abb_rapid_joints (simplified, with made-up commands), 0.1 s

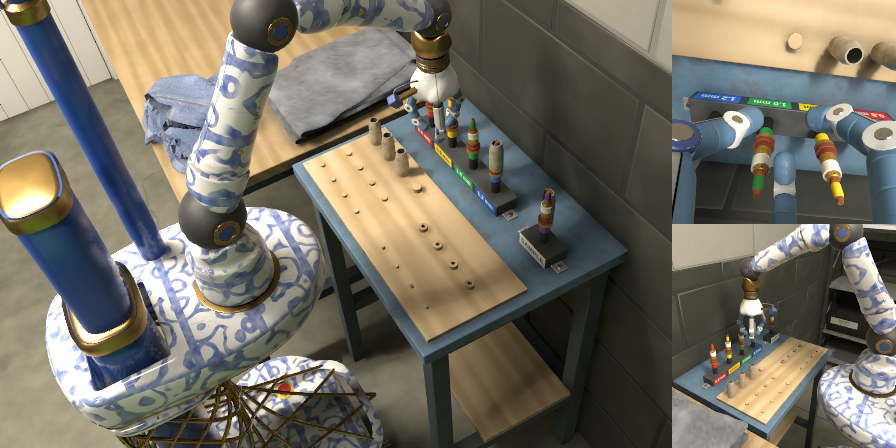R joints -8 25 1 96 -1 59 -58, 526 69 152, 1 0 -100, 39 92 0, 36, tips 0 -26 146, 23 13 147, -22 14 146. Torso joints 498. Base. Camera 1 -877 1101, 19 65 -74, 89 -43 -14
MoveAbsJ [-7.6,24.8,1.1,96.3,-0.8,58.7,-58.1], v10, fine, tool0;
g_MoveTo 36.1;
Set_thumb [0.0,-25.7,146.3];
Set_index [22.6,13.4,146.8];
Set_middle [-22.5,13.5,146.2];
Set_torso [498.2];
Set_base [0.0,0.0,0.0];

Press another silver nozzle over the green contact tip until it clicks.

MoveAbsJ [-12.3,23.8,2.2,102.9,-0.9,53.5,-51.2], v400, fine, tool0;
g_MoveTo 36.6;
Set_thumb [0.0,-25.8,146.3];
Set_index [23.4,13.2,147.0];
Set_middle [-22.1,13.4,146.5];
